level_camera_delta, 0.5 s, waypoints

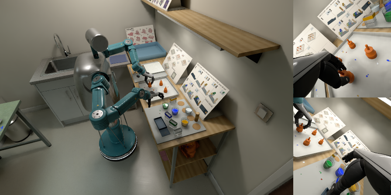R 18 760 808, 17 98 12, 80 -21 57, 96, tips 15 -12 123, 21 106 124, 4 106 125. L -25 870 1193, 2 100 0, -99 2 -14, 20, tips 15 -29 124, 22 -63 125, 4 -64 125. Base. Camera 1832, -4 66 75, 100 6 0

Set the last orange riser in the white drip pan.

R500500500500501500500 L500515500500500499486t502480494i499512495m500508497 B500500500
